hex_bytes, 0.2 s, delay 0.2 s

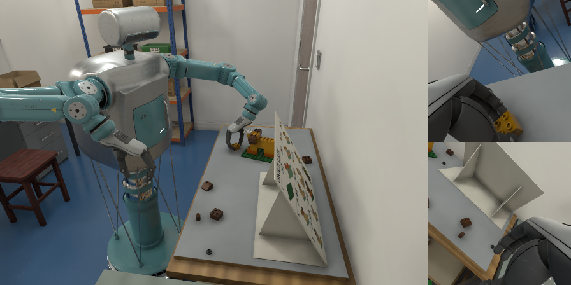R -226 434 647, 0 100 0, 98 0 -18, 43, tips 15 18 125, 21 76 125, 4 76 125. L 76 622 1152, 0 100 0, 88 0 47, 29, tips 15 -23 125, 21 -67 126, 4 -68 126. Base. Camera 659, -2 47 88, 100 4 0

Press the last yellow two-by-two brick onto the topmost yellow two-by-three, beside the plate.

8008008008008008008C18008008008008008008008008007D47E162A8017FC6A3E1680B7A67D37F583A7EE80081A7F0800800800
